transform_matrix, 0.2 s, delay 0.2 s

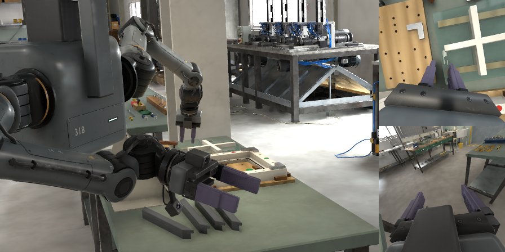R 536 -202 257, 97 0 -26, 0 -100 0, 94. L -110 834 86, -26 30 -92, 91 38 -14, 32. Base. Camera 896 -1079 575, -45 87 -20, 89 45 -6
right matrix: 0.259 -0.002 0.966 0.536 0.000 -1.000 -0.002 -0.202 0.966 0.000 -0.259 0.257; gripper: 0.094
left matrix: -0.312 0.913 -0.262 -0.110 0.874 0.384 0.297 0.834 0.372 -0.136 -0.918 0.086; gripper: 0.032
base: 0.000 0.000 0.000

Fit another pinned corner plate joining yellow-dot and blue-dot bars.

right matrix: 0.259 -0.002 0.966 0.536 0.000 -1.000 -0.002 -0.202 0.966 0.001 -0.259 0.257
left matrix: -0.515 0.798 -0.314 -0.199 0.714 0.602 0.358 0.873 0.474 -0.040 -0.880 0.079
